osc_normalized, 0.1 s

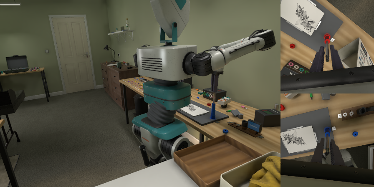R 388 -111 210, 0 0 -100, -58 -82 0, 19. L 484 256 210, 0 0 -100, -48 88 0, 19. Base. Camera -702 -735 576, 57 77 -29, 79 -61 -7

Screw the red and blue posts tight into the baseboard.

[0.000, 0.000, 0.000, 0.001, -0.002, 0.314, 0.70, 0.000, 0.000, 0.000, 0.000, -0.001, 0.313, 0.70, 0.000, 0.000, 0.000]
